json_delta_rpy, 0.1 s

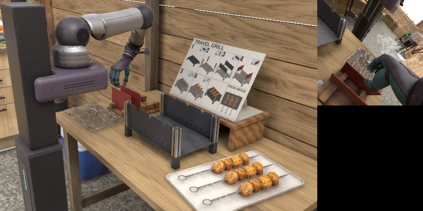R 435 311 160, -6 -2 -100, -98 -21 6, 28, tips 15 25 124, 21 68 125, 4 68 125, -13 69 122, -28 71 109. Base. Camera -404 -1077 686, 57 73 -37, 79 -61 2

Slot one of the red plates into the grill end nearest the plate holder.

{"arm": {"position": {"x": -1.0, "y": 2.9, "z": -12.9}, "rotation": {"roll": 0.0, "pitch": 0.0, "yaw": 0.2}}}
